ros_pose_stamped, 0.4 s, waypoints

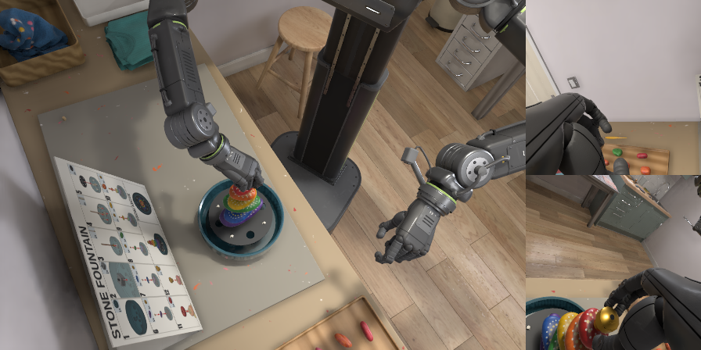R 527 4 270, -2 0 -100, -32 95 0, 30, tips 13 18 105, 20 61 106, 5 61 105, -8 34 56, -18 33 50. L 550 303 379, 40 -34 -85, -91 -25 -33, 20, tips 13 -16 91, 14 -62 91, 5 -37 62, -9 -34 56, -18 -33 50. Base. Camera 884 227 1068, -43 -21 -88, -55 83 7
right_pose: {position: {x: 0.5273, y: 0.0036, z: 0.2696}, orientation: {x: 0.162, y: -0.987, z: -0.001, w: 0.009}}
right_gripper: {position: 0.0298}
right_thumb: {thumb_x: 0.0129, thumb_y: 0.0182, thumb_z: 0.1047}
right_index: {index_x: 0.0198, index_y: 0.0605, index_z: 0.1056}
right_middle: {middle_x: 0.0049, middle_y: 0.0607, middle_z: 0.1049}
right_ring: {ring_x: -0.0079, ring_y: 0.0336, ring_z: 0.0557}
right_little: {little_x: -0.0178, little_y: 0.0327, little_z: 0.0505}
left_pose: {position: {x: 0.5495, y: 0.3034, z: 0.3791}, orientation: {x: 0.742, y: -0.614, z: 0.269, w: 0.003}}
left_gripper: {position: 0.0204}
left_thumb: {thumb_x: 0.0135, thumb_y: -0.0164, thumb_z: 0.0906}
left_index: {index_x: 0.0136, index_y: -0.0620, index_z: 0.0914}
left_middle: {middle_x: 0.0054, middle_y: -0.0366, middle_z: 0.0621}
left_ring: {ring_x: -0.0087, ring_y: -0.0340, ring_z: 0.0557}
left_little: {little_x: -0.0183, little_y: -0.0329, little_z: 0.0497}
base: {forward: 0.0000, left: 0.0000, turn_left: 0.000}

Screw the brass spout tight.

right_pose: {position: {x: 0.5257, y: 0.0055, z: 0.2705}, orientation: {x: 0.292, y: -0.956, z: -0.007, w: 0.011}}
right_gripper: {position: 0.0074}
right_thumb: {thumb_x: 0.0130, thumb_y: 0.0256, thumb_z: 0.1047}
right_index: {index_x: 0.0199, index_y: 0.0556, index_z: 0.1057}
right_middle: {middle_x: 0.0048, middle_y: 0.0547, middle_z: 0.1059}
right_ring: {ring_x: -0.0079, ring_y: 0.0337, ring_z: 0.0558}
right_little: {little_x: -0.0178, little_y: 0.0327, little_z: 0.0496}
left_pose: {position: {x: 0.5492, y: 0.3042, z: 0.3791}, orientation: {x: 0.742, y: -0.614, z: 0.270, w: 0.003}}
left_gripper: {position: 0.0205}
left_thumb: {thumb_x: 0.0136, thumb_y: -0.0158, thumb_z: 0.0906}
left_index: {index_x: 0.0136, index_y: -0.0613, index_z: 0.0913}
left_middle: {middle_x: 0.0054, middle_y: -0.0367, middle_z: 0.0619}
left_ring: {ring_x: -0.0087, ring_y: -0.0341, ring_z: 0.0558}
left_little: {little_x: -0.0179, little_y: -0.0329, little_z: 0.0495}
